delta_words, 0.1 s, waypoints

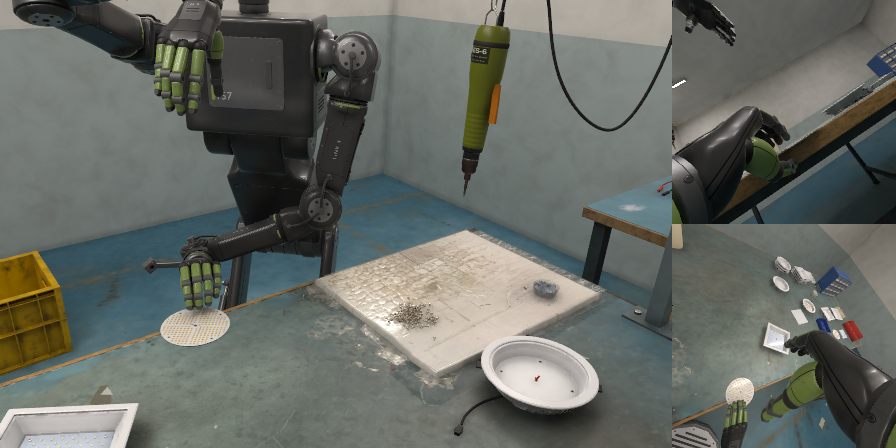R -194 185 860, 0 100 0, -17 0 -99, 96, tips 15 -12 123, 21 106 124, 4 106 125, -13 107 122, -28 104 102. L -253 588 903, 22 46 -86, -11 89 45, 30, tips 15 -23 125, 21 -68 125, 4 -69 126, -12 -69 122, -27 -71 109. Camera 591, 1 41 91, 100 -2 0

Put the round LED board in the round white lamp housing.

R right 0 tipaway 0 L right 2 down 2 near 8 close 13t500493500i500507500m500508500r500507500l500507500
